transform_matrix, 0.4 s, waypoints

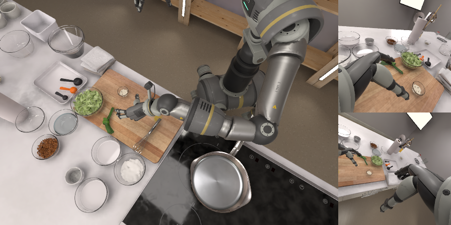R 539 42 370, 0 0 -100, 100 0 0, 81, tips 13 -10 103, 18 89 104, 3 90 105, -11 90 102, -24 88 86. L 699 241 119, 33 -73 -60, -86 -49 13, 81, tips 13 11 103, 20 -89 104, 5 -89 105, -8 -33 56, -18 -33 50. Camera 601 595 788, -8 -39 -92, -98 20 0
right matrix: 0.000 1.000 0.000 0.539 1.000 0.000 0.000 0.042 0.000 0.000 -1.000 0.370; gripper: 0.081; thumb: 0.013 -0.010 0.103; index: 0.018 0.089 0.104; middle: 0.003 0.090 0.105; ring: -0.011 0.090 0.102; little: -0.024 0.088 0.086
left matrix: 0.388 -0.861 0.329 0.699 -0.473 -0.493 -0.730 0.241 0.791 0.128 -0.599 0.119; gripper: 0.081; thumb: 0.013 0.011 0.103; index: 0.020 -0.089 0.104; middle: 0.005 -0.089 0.105; ring: -0.008 -0.033 0.056; little: -0.018 -0.033 0.050

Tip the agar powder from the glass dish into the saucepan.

right matrix: 0.000 1.000 0.000 0.539 1.000 0.000 0.001 0.042 0.001 0.000 -1.000 0.370
left matrix: 0.234 -0.940 0.249 0.712 -0.620 -0.341 -0.706 0.173 0.749 0.010 -0.663 0.092; thumb: 0.013 0.010 0.103; ring: -0.009 -0.033 0.056
